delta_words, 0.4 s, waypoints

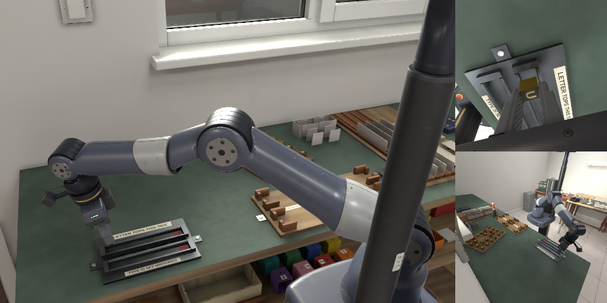R -273 668 753, 20 98 8, -38 0 92, 23. Base. Camera 728, 1 50 86, 100 -1 0

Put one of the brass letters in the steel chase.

R down 10 tipaway 0 close 23 B500500500
